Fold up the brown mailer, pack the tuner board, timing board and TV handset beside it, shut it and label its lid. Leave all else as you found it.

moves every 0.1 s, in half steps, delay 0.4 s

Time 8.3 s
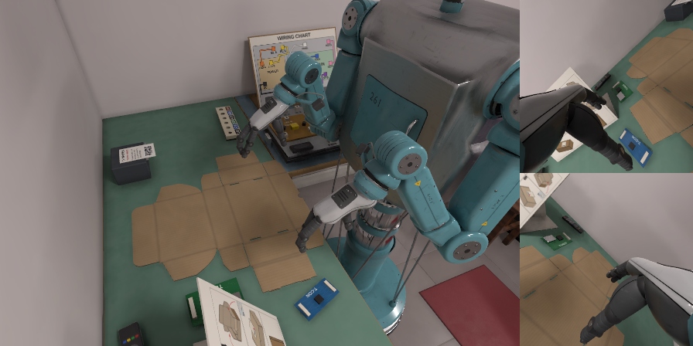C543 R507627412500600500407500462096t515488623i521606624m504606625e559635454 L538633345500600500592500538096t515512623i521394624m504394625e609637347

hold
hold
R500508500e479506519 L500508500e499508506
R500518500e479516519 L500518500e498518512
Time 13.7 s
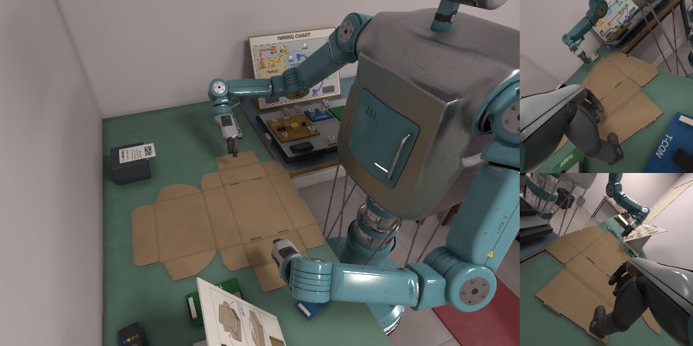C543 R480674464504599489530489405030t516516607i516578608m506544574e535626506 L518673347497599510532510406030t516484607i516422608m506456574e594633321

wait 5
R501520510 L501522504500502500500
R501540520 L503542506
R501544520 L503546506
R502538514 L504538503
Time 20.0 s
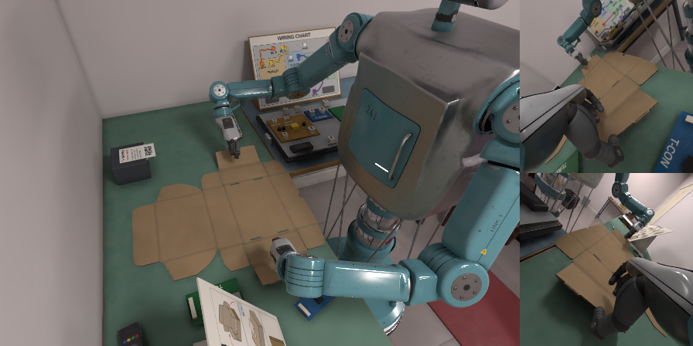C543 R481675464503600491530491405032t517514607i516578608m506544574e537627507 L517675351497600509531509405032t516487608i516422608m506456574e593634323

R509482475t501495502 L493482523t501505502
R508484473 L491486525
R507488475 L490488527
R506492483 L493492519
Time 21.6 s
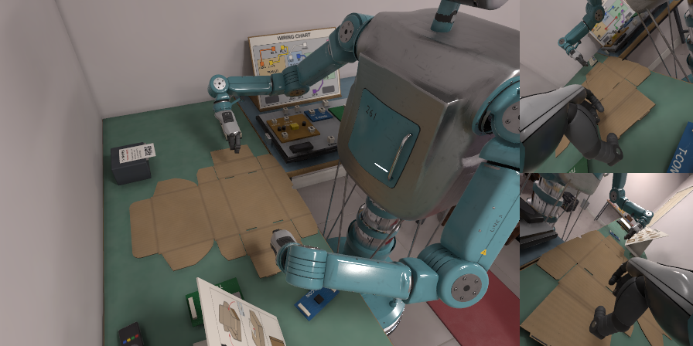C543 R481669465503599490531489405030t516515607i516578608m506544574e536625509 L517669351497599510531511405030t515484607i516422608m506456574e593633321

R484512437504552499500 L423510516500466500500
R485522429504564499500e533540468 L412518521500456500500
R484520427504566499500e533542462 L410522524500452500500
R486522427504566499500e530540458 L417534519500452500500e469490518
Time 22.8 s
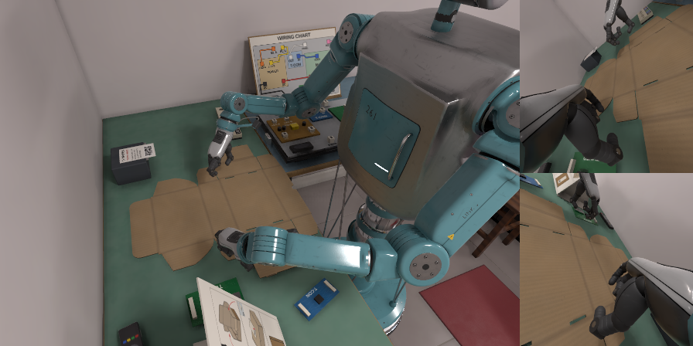C543 R472671431500600497436498423030t516515607i516578608m506544574e545640485 L486675356493600507578510438030t515484607i516422608m506456574e578630332

hold
hold
hold
hold
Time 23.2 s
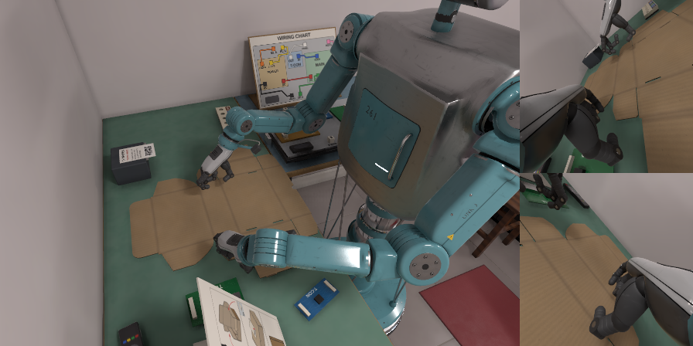C543 R470674420501600500414500449030t516515607i516578608m506544574e546642474 L486675356492599506578510438030t515484607i516422608m506456574e578630332

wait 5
R503502523498486500500 L510500499500504500500
R504504545498468502500 L520502499500510500500
R505506567496452501500 L528504500500516500500
R505506579496444501500 L536502501500520500500
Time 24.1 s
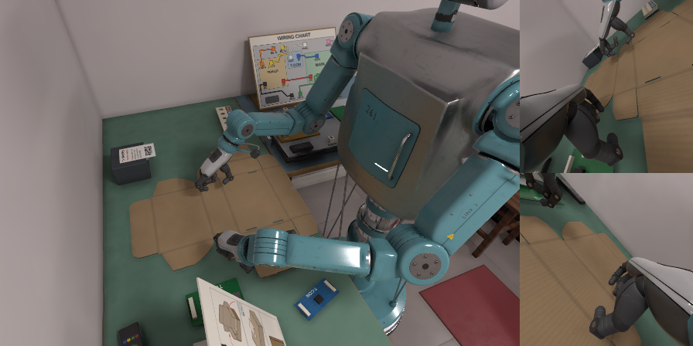C543 R469674420500600500413500450030t516515607i516578608m506544574e546642474 L486675356492599506578510438030t515484607i516422608m506456574e578630332

R507506586494440501500 L544502500500524500500
R507506586494438501500 L550504501500528500500
R506506588494438501500e482462562 L554506501500530500500
R506506588496438499500 L556506502500530500500
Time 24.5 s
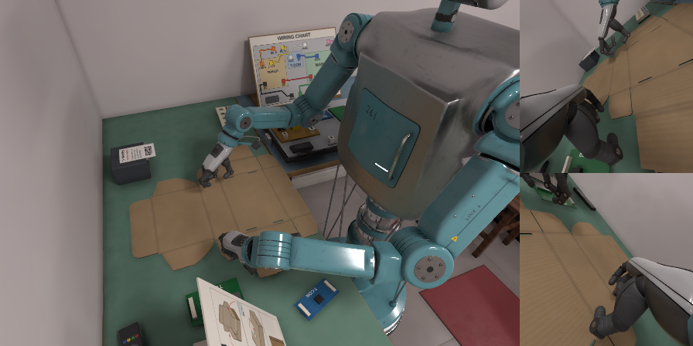C543 R470675430499600498429499430031t516515607i516578608m506544574e544638491 L491676356492599507573510432030t515484607i516422608m506456574e581631329

R506504588496440499500 L557506500500530498500
R505504585494440501500 L551504499502530498500
R505506585494438501500 L544504500502526498500
R505506581496440501500 L538504501500520498500
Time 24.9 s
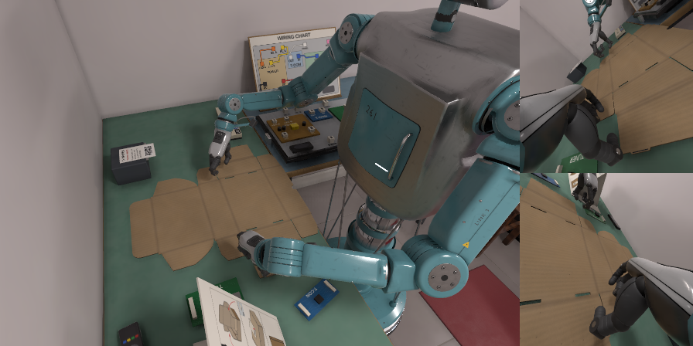C543 R472676448500600495467495406031t516515607i516578608m506544574e541630505 L502677356493599508557510419030t515484607i516422608m506456574e588633325

R505506569498450502500 L530504502500516500500
R503504551498462502500 L520502501500512500500
R502502529500478500500 L512500500
hold
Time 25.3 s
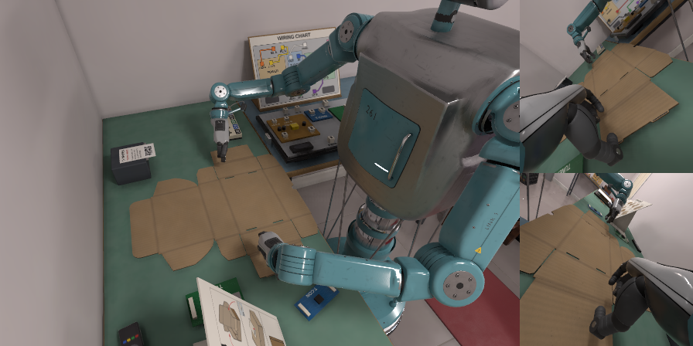C543 R473677466502600491511491401031t516515607i516578608m506544574e533623508 L512678356496599510540511409030t515484607i516422608m506456574e592633322

hold
hold
hold
hold
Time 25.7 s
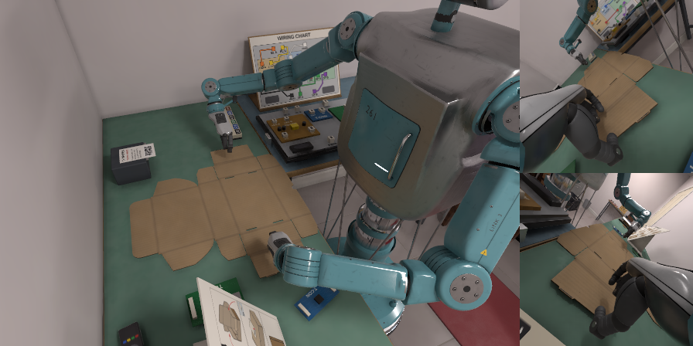C543 R474678475503599489533489406031t516515607i516578608m506544574e529620508 L516678357496599510533510406030t515484607i516422608m506456574e593633321

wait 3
R500518502 L500518500
R499536504 L500532500
R500536502 L502534500
R500526500 L500526500
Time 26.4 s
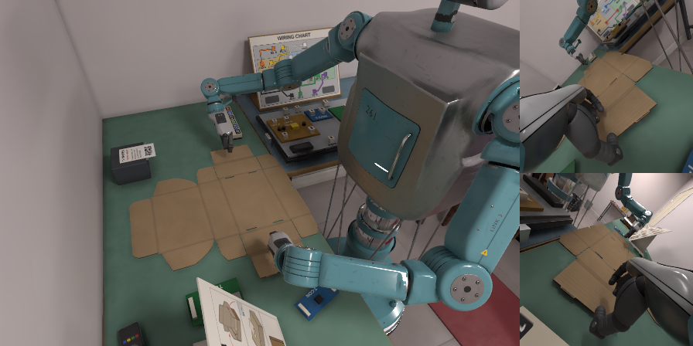C543 R474678475504599490533489406031t516515607i516578608m506544574e529620508 L516678356497599510534510406030t515484607i516422608m506456574e593633321

R502514498 L500516502
R503508496 L499508504
R503508494 L497508508
R503508490 L497506510
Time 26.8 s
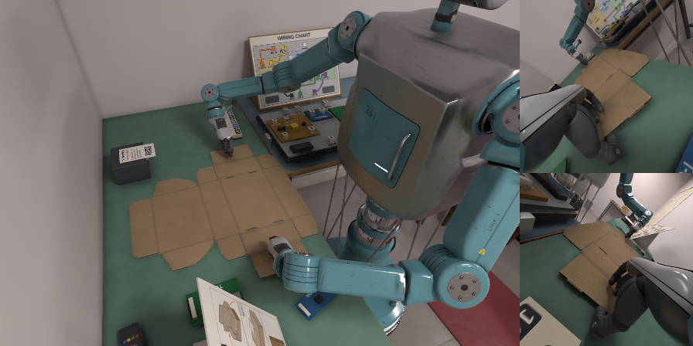C543 R474684476504599490533489406030t516516607i516578608m506544574e528621505 L516684356497599510534511406030t516484607i516422608m506456574e593634322

R506506489 L496506512
R506506489 L498506512
L499506508
R503504492 L499504508
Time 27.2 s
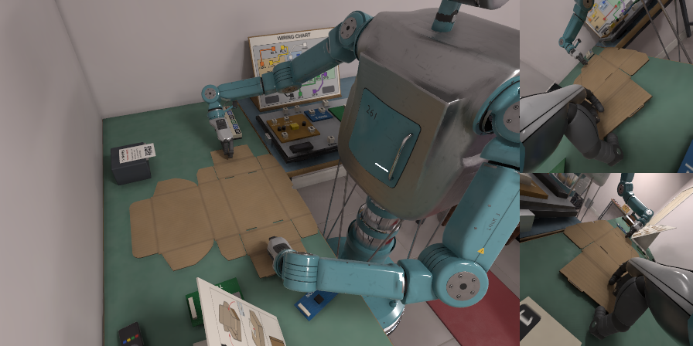C543 R474684475503600491533490406031t516515607i516578608m506544574e528621505 L516684357496600509534510406030t516484607i516422608m506456574e592634323

R503502492 L499500508
R505498495 L499496508t500499500
R505494495t500502500 L499492508
R503490494t500503499 L499488506
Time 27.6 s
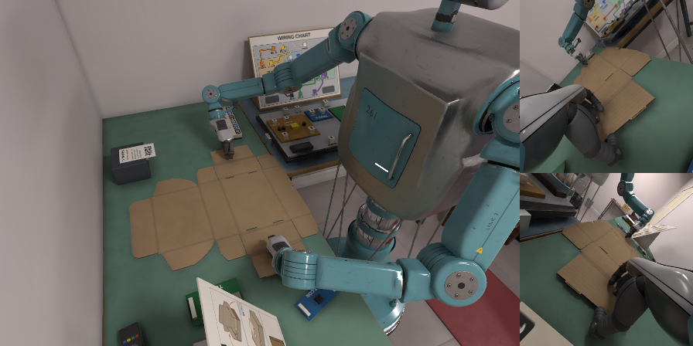C543 R475684474503600491533490406032t516514607i516578608m506544574e529622505 L515684358496600509534510406031t516485607i516422608m506456574e592634323

R503488494 L499488508t500498499
R503488492t499504498 L499488508
R503488492 L499488508
R503490490 L499488510t500497499
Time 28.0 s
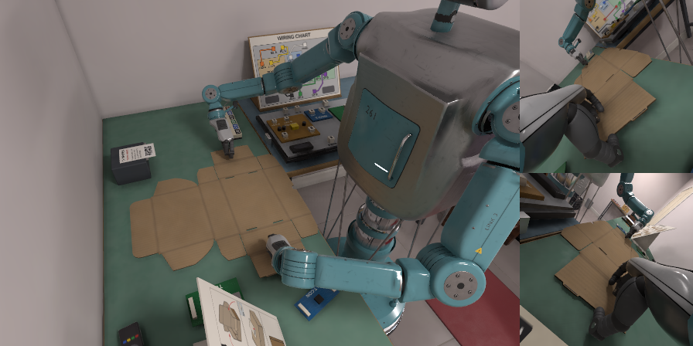C543 R475683474503599491533490406032t517514608i516578608m506544574e529622506 L515683358497600509534510406032t516486608i516422608m506456574e592634323

R503494492 L499492508
Rt499504498
Rt499505497 Lt499497499
Rt498505497
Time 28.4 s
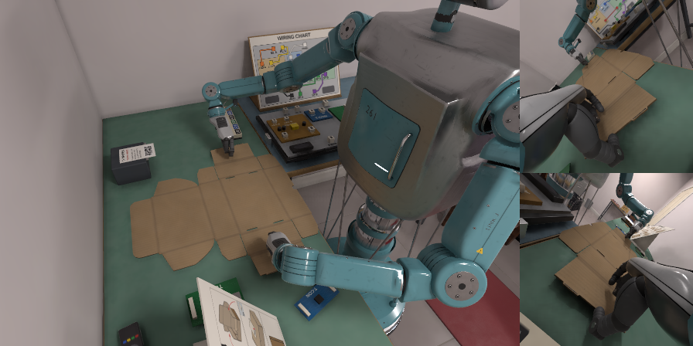C543 R475681474503600491533490406032t516514608i516578608m506544574e530621507 L515680359496599509534510406032t516486608i516422608m506456574e592633323

Lt499497499
Lt499496498
hold
R507500481 L502500498
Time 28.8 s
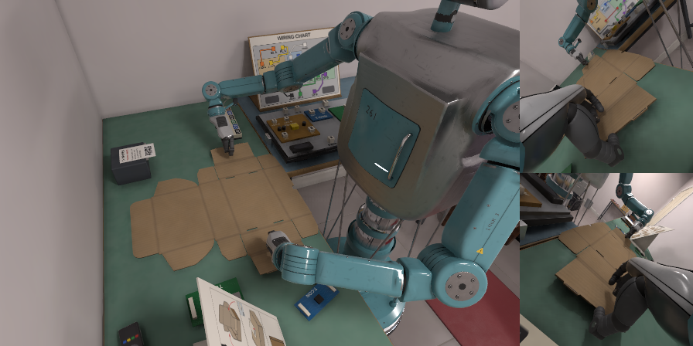C543 R475680474503600491533490406031t516515607i516578608m506544574e530621507 L515680359496600509534510406031t516485608i516422608m506456574e592633322

R513500461 L509500481
R517502448 L512500467
R519502446 L515500466
R516502456 L511500475t499498499
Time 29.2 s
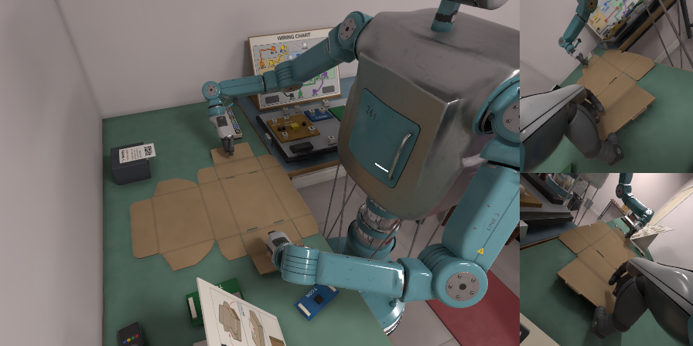C543 R475680473503600491533490406030t515516607i516578608m506544574e530621507 L516680358496600509534510406030t516484607i516422608m506456574e592633322

R512502473t500502498 L503498492
hold
L497500508t499498499
hold
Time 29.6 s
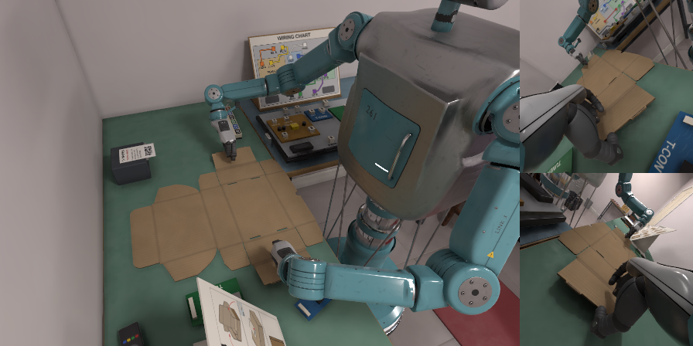C543 R478680465503600491533490406030t515516607i516578608m506544574e532624506 L519680350496599509534510406030t516484607i516422608m506456574e596632318

L499498510
R504494488 L496490512
R506486485t501502499 L496482516
R507480481 L496478518t499498499
R509480481t500501499 L493476519
R509480479 L493476523
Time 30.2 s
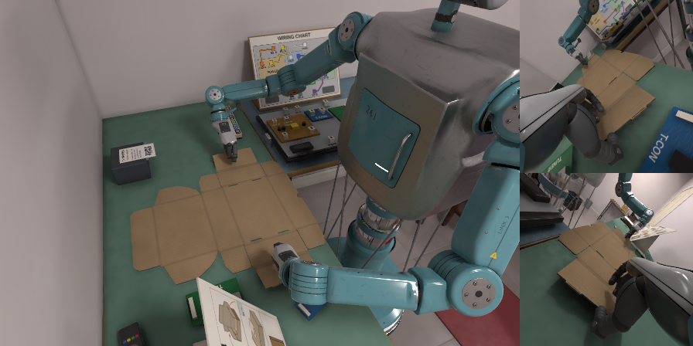C543 R478680464503600491533490406030t515516607i516578608m506544574e532624506 L519680349497600509534510406030t516484607i516422608m506456574e596632318

R511480477 L493478525
R512480473 L490480527
R512482471 L490480529
R512486469 L490482529t499499500
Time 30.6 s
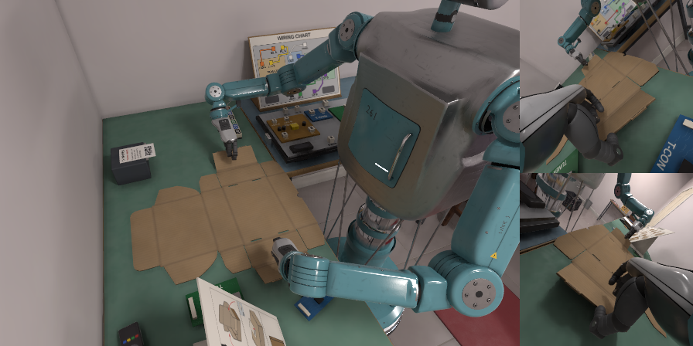C543 R479675462503600491533490406030t516516607i516578608m506544574e533624507 L518675351497600509534510406030t516484607i516422608m506456574e595631318

R510482473 L490480527
R512484471 L490484529t500501500
R512490471 L490488529
R509496479 L493492521
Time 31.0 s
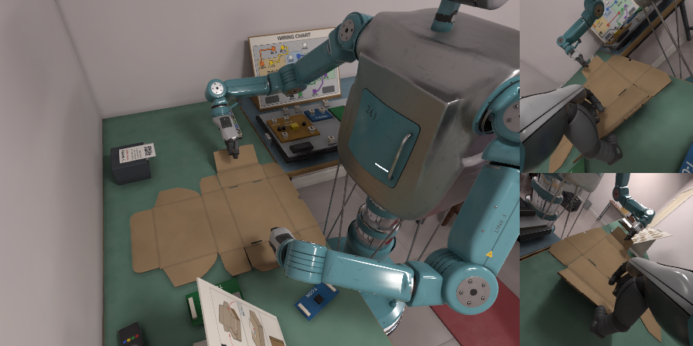C543 R481671457503599490533490406029t516517607i516578608m506544574e533624507 L516670356496599510534510406029t515483606i516422608m506456574e592631319

Rt500499500 Lt501500500
R496506512 L506504487
R490512533 L513512465t501500500
R484514546 L516516454
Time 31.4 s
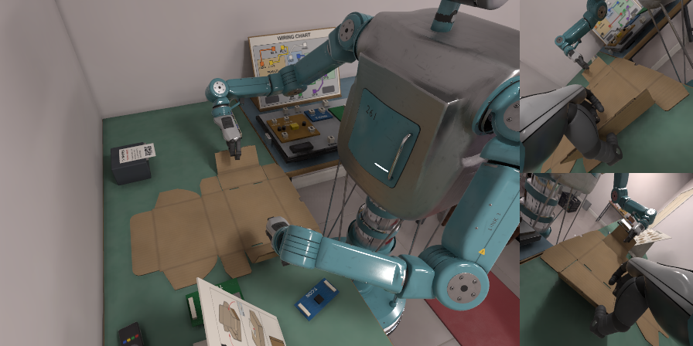C543 R483668452503599490533490406029t516517607i516578608m506544574e533625506 L514667362496599510534510406030t515484607i516422608m506456574e590631321

R483512548 L517514452t500501500
R484502540 L516504460
R488490531 L512490469
R494474517 L506472485
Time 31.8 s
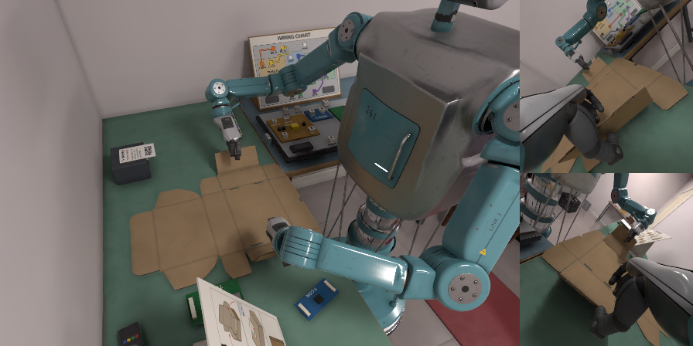C543 R481669456503599490533489406030t516516607i516578608m506544574e533624507 L516669358496599510534511406030t516484607i516422608m506456574e592631318

R498462502 L499462496
R494460485500504500500 L485462506
R486468468502512500500 L468470510500496500500
R485492449502532498500 L443490517500480500500
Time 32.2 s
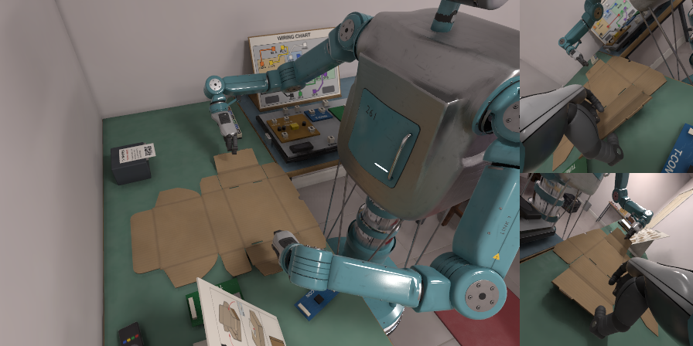C543 R478669464504599490533489406030t516516607i516578608m506544574e532621509 L519668350496599510534511406030t516485607i516422608m506456574e595630315

R486512436504552499500 L425508520500464498500
R487522430504562499500 L412518524500456500500
R488522428504564499500 L410524524500454502500
R488522428504566499500 L417540515500452502500
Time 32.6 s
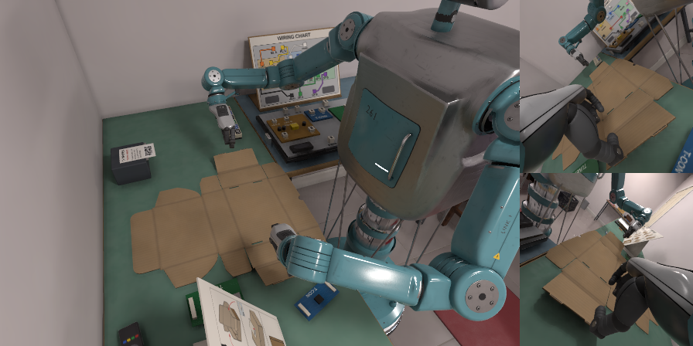C543 R476661459503600491527490404030t516516607i516578608m506544574e531621508 L514661351496599510536511407030t516485607i516422608m506456574e590628316

R488522426504566499500e526540457 L431550505500454502500
R488524426504566499500e524542443 L454550494498464502500
R488524426504566499500e521542432 L475542489498474502500
R488522428506566501500e519540422 L489526490500486502500
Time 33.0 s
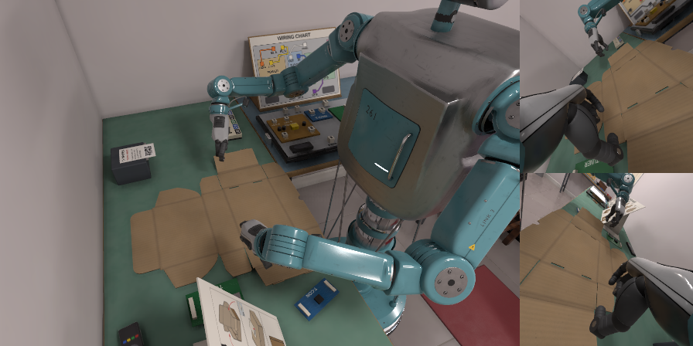C543 R474666445501600494483494402030t516516607i516578608m506544574e536628504 L496666356494599508563510423030t516485607i516422608m506456574e581629325

R487520430506562501500e518536412
R488518440504554501500
R490514454504542501500
R495508475502522500500
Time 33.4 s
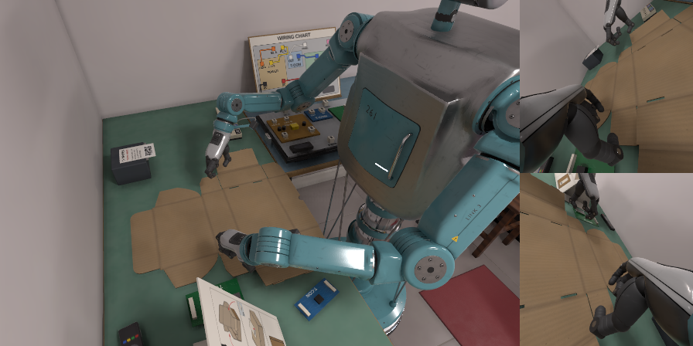C543 R471670429501600497439498421030t516516607i516578608m506544574e540637490 L487675355492599506580510440030t516485607i516422608m506456574e579630330

R499502492
hold
hold
hold
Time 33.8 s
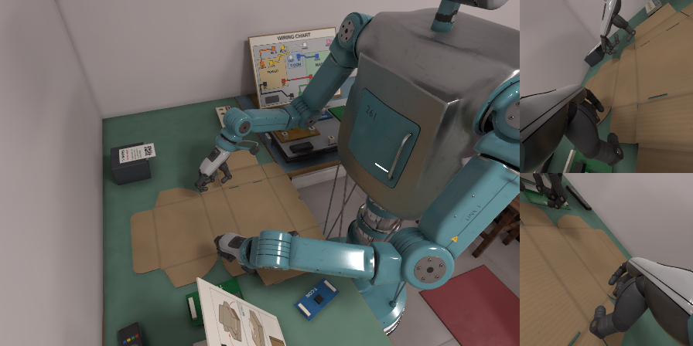C543 R468674418501600500415500447030t516516607i516578608m506544574e542641476 L487675355492599506580511441030t516485607i516422608m506456574e580630330

hold
hold
hold
hold
hold
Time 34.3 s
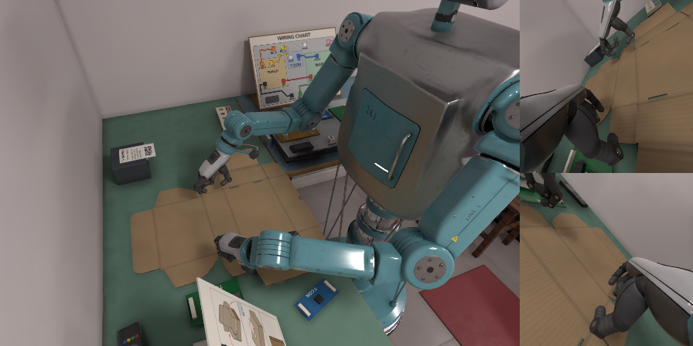C543 R468674418500600500415500447030t516516607i516578608m506544574e543641476 L487675355491599506580511441030t516485607i516422608m506456574e580630330

R501518496502502500500 L501516494
R501534490 L502532488
R504544488 L502536486
R504544488 L499530490
R501536494 L501526494
R500524498 L500520498
R500518500 L500512502
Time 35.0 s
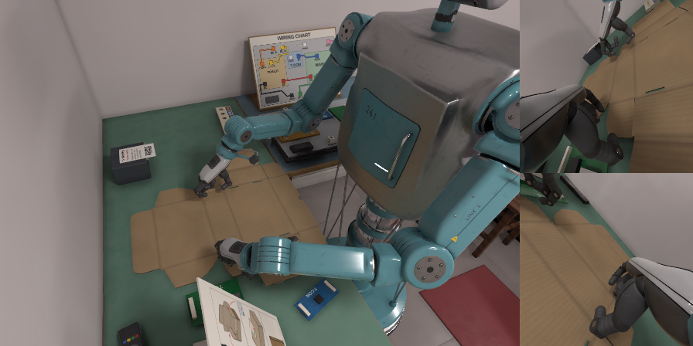C543 R469680416500600501415501448030t516516607i516578608m506544574e544641474 L487681353492599506580511441030t516485607i516422608m506456574e580631330

R502520500 L497510504
R500522500 L497508510
L494508513
Rt501499501 L494508513
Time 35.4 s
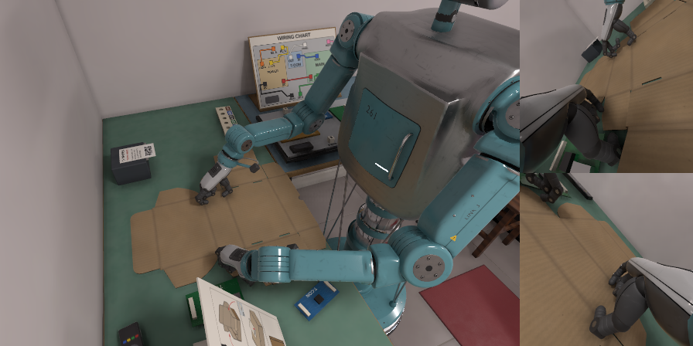C543 R469684415499600500414500448030t515516607i516578607m506544574e545642474 L487684352491599506580511441030t516484607i516422608m506456574e579631331

L494508511t501500500
Rt501498501
L497506508
Ri500501501 L497504508t502499500
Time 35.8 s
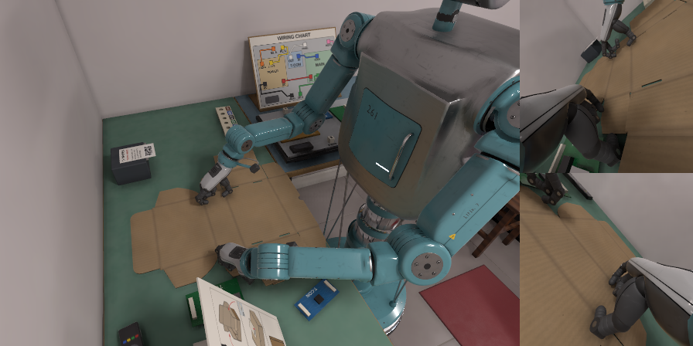C543 R469684415500600500414500448030t515516607i516578607m506544574e544642473 L487684353491599506580510441031t515485607i516422608m506456574e579631332

R502522500498500500500 L497500508
L497498506
Rt502499500 L497496506
L497496506t503498499
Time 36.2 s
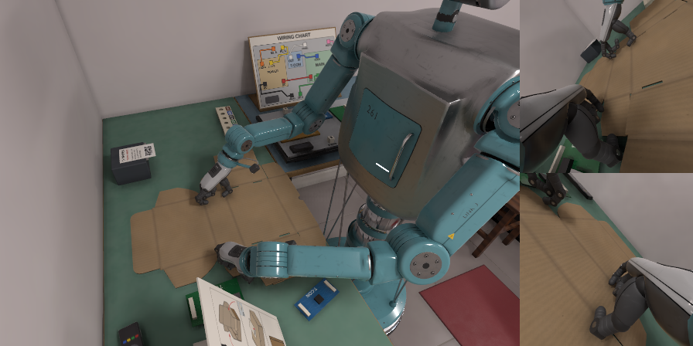C543 R469684415500600501414500448030t515515607i516578607m506544574e544642473 L486684354491599506580510441031t515485607i516422608m506456574e578631332

hold
Lt504498499
Rt503499500
Ri499502500 L497500508
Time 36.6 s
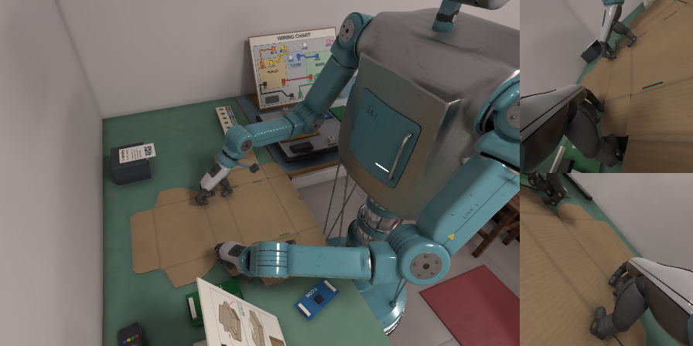C543 R469684415500600500414500448031t515515607i516578608m506544574e544642473 L486683354491599506580511441031t515485608i516422608m506456574e579631332

L497498508
Rt503500500 L497494510
L497488510
L495484509t504498499
L494480513
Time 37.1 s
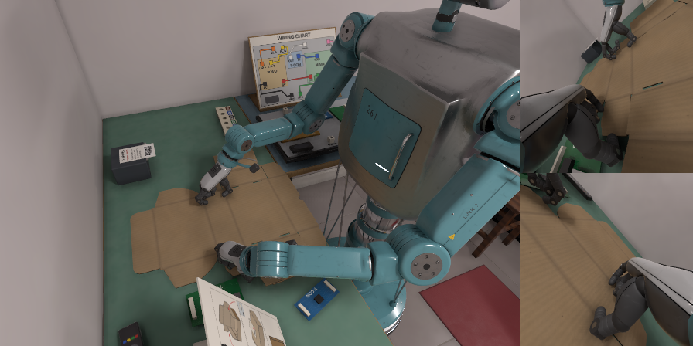C543 R469684415500600500415500448031t515515607i516578608m506544574e544642473 L486683354491599506580511441031t515485607i516422608m506456574e579631332

Ri499500500 L493474519
Rt504499500 L491470525
Ri500499500 L488470531
Rt504499501 L487470537t504499499
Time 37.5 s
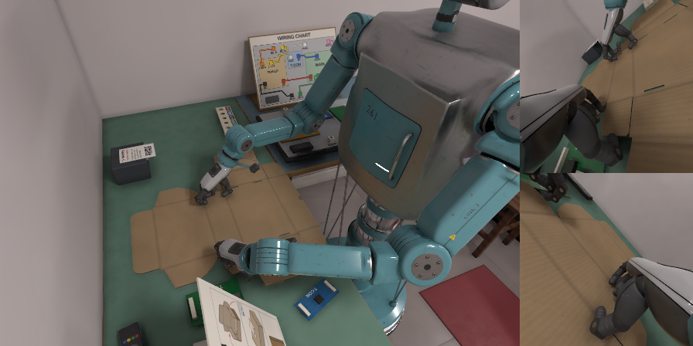C543 R469684415500600500415500448031t515516607i516579607m506544574e544642473 L486680354491599506580511440030t516485607i516422608m506456574e579630331

L484474542
R502522500 L484482546
L481494548
L480498542500500500500
